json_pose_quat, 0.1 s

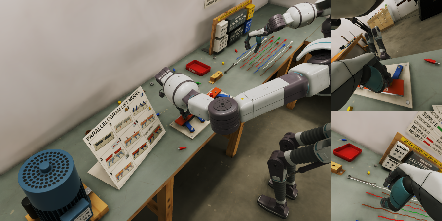R 581 -333 154, 0 1 -100, 97 -22 0, 39, tips 21 28 153, 34 87 155, 9 88 154. L 599 444 74, 1 0 -100, 88 48 1, 0, tips 21 -54 151, 35 -60 154, 8 -60 152. Base. Camera -4 1363 1085, 47 -58 -67, -78 -63 0
{"right": {"position": [0.581, -0.333, 0.154], "rotation": [0.003, -0.782, -0.623, -0.004], "gripper": 0.039, "thumb": [0.021, 0.028, 0.153], "index": [0.034, 0.087, 0.155], "middle": [0.009, 0.088, 0.154]}, "left": {"position": [0.599, 0.444, 0.074], "rotation": [0.004, 0.511, 0.859, 0.002], "gripper": 0.000, "thumb": [0.021, -0.054, 0.151], "index": [0.035, -0.060, 0.154], "middle": [0.008, -0.060, 0.152]}, "base": [0.000, 0.000, 0.000]}

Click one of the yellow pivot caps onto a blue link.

{"right": {"position": [0.583, -0.331, 0.154], "rotation": [0.003, -0.782, -0.623, -0.003]}, "left": {"position": [0.597, 0.444, 0.060], "rotation": [0.000, 0.512, 0.859, -0.002], "thumb": [0.027, -0.090, 0.133], "index": [0.028, -0.043, 0.146], "middle": [0.007, -0.045, 0.143]}}
